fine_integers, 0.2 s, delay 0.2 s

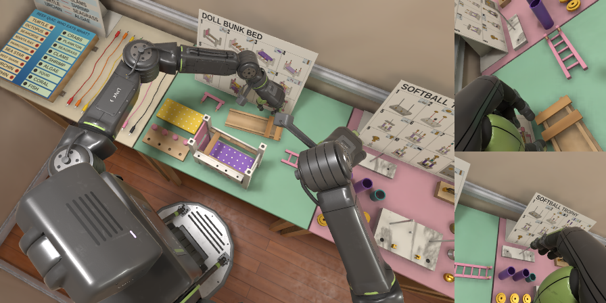R 478 -130 1206, 0 0 -100, 100 0 0, 96, tips 15 -12 123, 21 106 124, 4 106 125, -13 107 122, -28 104 102. L 591 117 896, -4 5 -100, -49 87 6, 15, tips 15 -26 124, 15 -68 125, 7 -43 74, -10 -40 66, -22 -40 59. Base. Camera 191 -137 1829, 20 24 -95, 75 -66 -1
47787,-12997,120617,-22214,-22200,28,9600,1496,-1203,12307,2111,10564,12424,395,10632,12533,-1254,10667,12163,-2814,10436,10223,59126,11728,89596,7963,-30115,-880,1487,1509,-2580,12449,1507,-6790,12504,661,-4345,7430,-956,-4030,6555,-2160,-3952,5899,0,0,0

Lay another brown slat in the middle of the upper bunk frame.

47764,-13002,120623,-22211,-22202,27,9600,1492,-1200,12307,2112,10562,12425,393,10631,12533,-1256,10666,12164,-2815,10434,10224,61535,11561,82903,8638,-30155,11,1475,1478,-2532,12447,1498,-6768,12498,651,-4368,7376,-960,-4023,6520,-2142,-3949,5873,-3,8,2
